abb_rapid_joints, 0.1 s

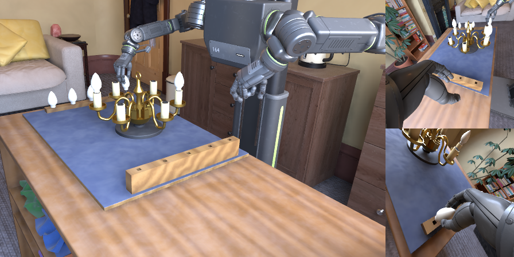R joints 105 128 -120 124 92 -47 -33, 282 -446 93, 1 0 -100, 91 40 1, 24, tips 12 21 104, 20 58 105, 6 58 105, -8 34 48, -18 34 44. L joints 131 82 -128 107 -53 73 160, 396 313 249, -39 -17 -90, -65 74 14, 37, tips 12 -14 105, 20 -64 106, 5 -64 106, -9 -34 55, -18 -33 50. Torso joints 703. Base. Camera 1094 820 521, -64 -65 -40, -73 69 4
T_ROB_R: MoveAbsJ [105.3,128.1,-120.0,123.8,91.9,-47.5,-33.3], vmax, fine, tool0;
T_ROB_R: g_MoveTo 23.7;
T_ROB_R: Set_thumb [12.5,21.3,104.2];
T_ROB_R: Set_index [20.2,57.8,105.0];
T_ROB_R: Set_middle [5.7,57.5,105.1];
T_ROB_R: Set_ring [-7.9,34.0,48.4];
T_ROB_R: Set_little [-18.0,34.3,43.8];
T_ROB_L: MoveAbsJ [130.7,82.3,-128.1,107.2,-52.5,73.0,159.6], vmax, fine, tool0;
T_ROB_L: g_MoveTo 37.1;
T_ROB_L: Set_thumb [12.0,-14.4,105.0];
T_ROB_L: Set_index [19.7,-64.1,105.6];
T_ROB_L: Set_middle [4.7,-64.0,105.6];
T_ROB_L: Set_ring [-8.5,-33.8,55.2];
T_ROB_L: Set_little [-18.4,-33.1,49.8];
Set_torso [703.3];
Set_base [0.0,0.0,0.0];

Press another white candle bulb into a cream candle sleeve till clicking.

T_ROB_R: MoveAbsJ [105.5,123.7,-118.3,130.4,85.0,-47.5,-19.2], vmax, fine, tool0;
T_ROB_R: g_MoveTo 8.7;
T_ROB_R: Set_thumb [14.4,36.7,99.8];
T_ROB_R: Set_index [19.1,50.1,103.1];
T_ROB_R: Set_middle [5.3,48.7,101.8];
T_ROB_R: Set_ring [-8.0,33.9,48.4];
T_ROB_R: Set_little [-17.8,34.2,43.7];
T_ROB_L: MoveAbsJ [130.6,82.3,-128.1,107.2,-52.5,73.0,159.5], vmax, fine, tool0;
T_ROB_L: Set_thumb [12.1,-14.3,105.0];
T_ROB_L: Set_ring [-8.6,-33.3,54.6];
T_ROB_L: Set_little [-18.2,-33.0,49.8];
Set_base [0.2,0.1,0.0];
